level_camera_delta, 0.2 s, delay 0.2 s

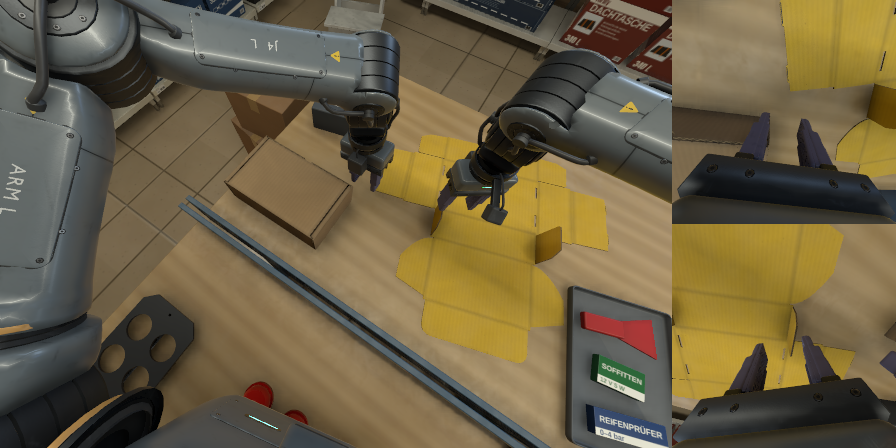R 253 496 242, 1 100 0, -100 1 -3, 50. L 68 523 313, 8 100 -6, 82 -10 -56, 40. Base. Camera 1466, 0 93 36, 100 0 0

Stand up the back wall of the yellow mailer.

R477504506500536500500 L500500500 B500500500
